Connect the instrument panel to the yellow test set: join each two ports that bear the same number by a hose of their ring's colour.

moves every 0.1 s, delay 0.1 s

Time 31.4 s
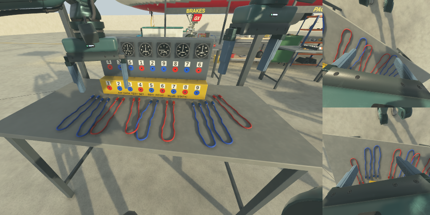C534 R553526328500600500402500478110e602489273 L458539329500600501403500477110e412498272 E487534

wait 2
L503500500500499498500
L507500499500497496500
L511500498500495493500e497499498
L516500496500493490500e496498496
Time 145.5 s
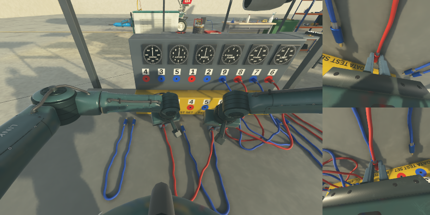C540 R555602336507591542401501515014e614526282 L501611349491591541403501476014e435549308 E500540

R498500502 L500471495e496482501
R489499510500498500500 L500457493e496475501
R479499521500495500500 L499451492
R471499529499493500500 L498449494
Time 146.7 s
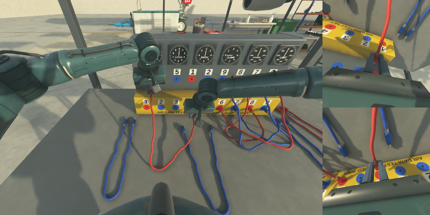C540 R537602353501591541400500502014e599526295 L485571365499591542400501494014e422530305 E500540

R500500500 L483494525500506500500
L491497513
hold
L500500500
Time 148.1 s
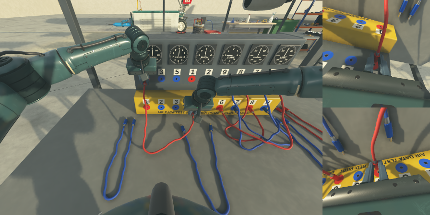C540 R538602359501591542400500501014e597527297 L480569378500590543400500500014e425531306 E500540

R500499505 L500500505
R500500505 L500499505
R500500505 L500499505
R500500505 L500500505
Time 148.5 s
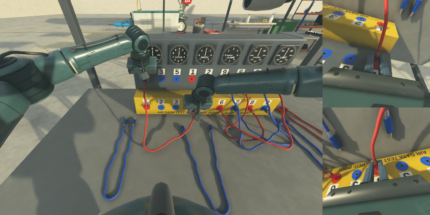C540 R538602361501591542400500501014e596527297 L480569380500590543400500500014e426531307 E500540

R499500506 L501500505
L501500505
hold
R500500504
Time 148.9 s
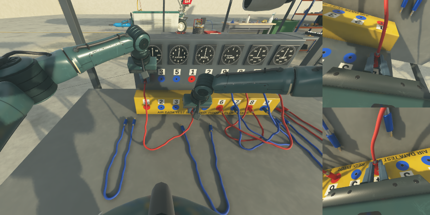C539 R538602362501591541400501501014e595528298 L480569381500591542400500500014e427531307 E500540

hold
R500500505
R499500508 L501500506
R499500511 L501500509
R500500513 L501500512
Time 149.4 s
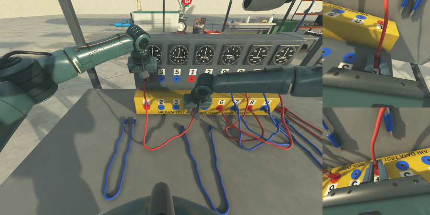C539 R538602363501591541400501501014e595528299 L480569382500591542400500500014e428531308 E500540

R500500513 L501500512
R500500515e495497502 L501501514
R500500516e495497502 L501501516
R500500518 L501501517503501499500
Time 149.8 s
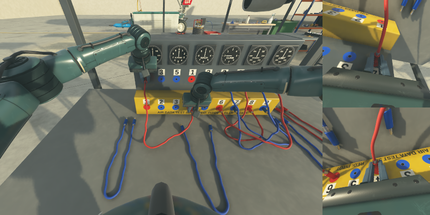C539 R538602365501592539400501501014e593528300 L480569384500592540400500500014e431532309 E500540

R500500519 L501501518
R500500520 L501501518
R500500518 L501501517
R500500519 L501501518
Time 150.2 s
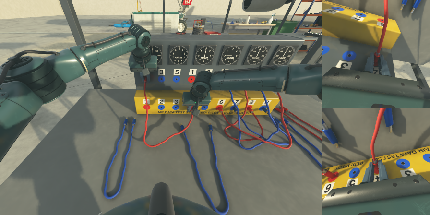C539 R538602366501592539400501501014e593528301 L480569385500592539400499500014e433532309 E500540

R500500520 L501501519
hold
hold
R500500514 L501501513e498496500
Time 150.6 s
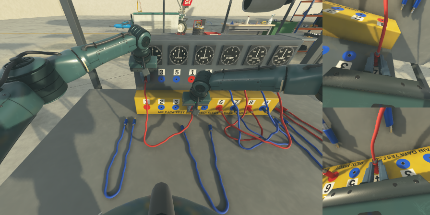C539 R538602366502592538400501501014e592528302 L480569386500592540400499501014e433532310 E500540

R499500508 L501501508
R499500504 L501501503
R499500500503500501514 L500501500503501499514
R499500500 L500500499
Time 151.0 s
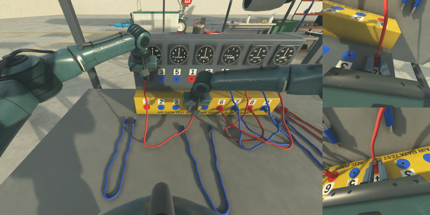C539 R538602364501592540400501501014e594527299 L480569383500591542400500501014e429531307 E500540

R500500499 L500500499501500500500
hold
R501500500501500500500
hold
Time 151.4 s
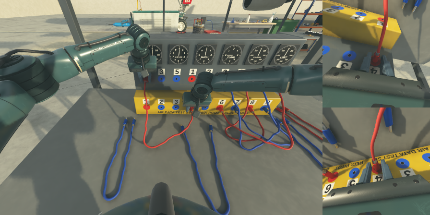C540 R538601364501591541400500501028e594527298 L480569383500590543400500501028e428531307 E500540

R500500500
hold
hold
L500501494
L500502489500500500496
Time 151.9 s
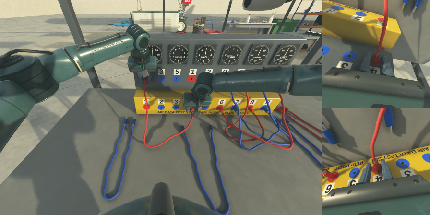C540 R538602364501591542400500501028e594527298 L480569383501590543400500501028e428531307 E500540

L499502486
L499501488
L500500492
L500500497
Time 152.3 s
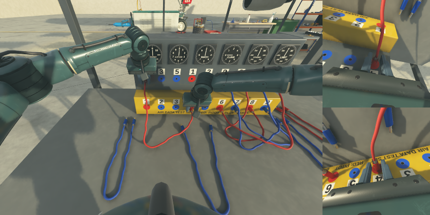C540 R538602364501591542400500501028e595527298 L480569378501590543400500501024e424531306 E500540

hold
L500500501500500499476
hold
hold
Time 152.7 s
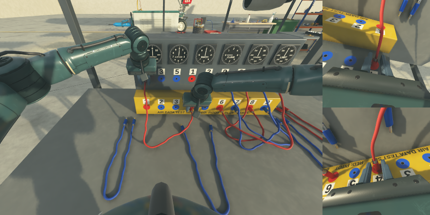C540 R538602364501591542400500501028e594527298 L480569377501590543400501501017e424531306 E500540

L500500500
hold
hold
L500500501
L500500503
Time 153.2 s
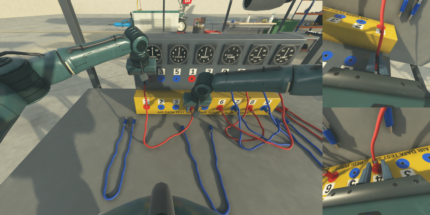C540 R538602364501591542400500501028e594527298 L480569377501590543400501501008e423531306 E500540

L500500506
L500500509
L500500511
L499500513502499500500
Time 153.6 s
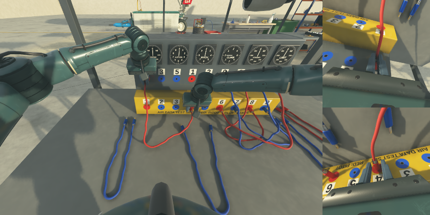C539 R538601364501591542400500501028e595527299 L481569378501591541400501501008e425531307 E500540

L499500515
L499500517
L499500518
L500500519
